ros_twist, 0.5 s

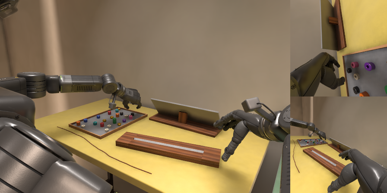R 546 -292 134, 1 58 -81, 81 47 35, 96, tips 15 -12 123, 21 106 124, 4 106 125, -13 107 122, -28 104 102. L 794 246 53, 52 44 -73, -65 76 0, 22, tips 15 -21 124, 15 -72 126, 6 -44 74, -10 -40 66, -21 -39 60. Base. Camera -7 -450 407, 76 59 -27, 61 -79 0

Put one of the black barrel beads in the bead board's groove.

right_twist: {linear: {x: 0.000, y: 0.000, z: 0.000}, angular: {x: 0.00, y: 0.00, z: 0.00}}
right_gripper: {position: 0.096}
right_thumb: {thumb_x: 0.000, thumb_y: 0.000, thumb_z: 0.000}
right_index: {index_x: 0.000, index_y: 0.000, index_z: 0.000}
right_middle: {middle_x: 0.000, middle_y: 0.000, middle_z: 0.000}
right_ring: {ring_x: 0.000, ring_y: 0.000, ring_z: 0.000}
right_little: {little_x: 0.000, little_y: 0.000, little_z: 0.000}
left_twist: {linear: {x: 0.001, y: 0.000, z: -0.022}, angular: {x: 0.00, y: 0.00, z: 0.00}}
left_gripper: {position: 0.022}
left_thumb: {thumb_x: 0.000, thumb_y: 0.000, thumb_z: 0.000}
left_index: {index_x: 0.000, index_y: 0.000, index_z: 0.000}
left_middle: {middle_x: 0.000, middle_y: 0.000, middle_z: 0.000}
left_ring: {ring_x: 0.000, ring_y: 0.000, ring_z: 0.000}
left_little: {little_x: 0.000, little_y: 0.000, little_z: 0.000}
cmd_vel: {linear: {x: 0.000, y: 0.000}, angular: {z: 0.000}}
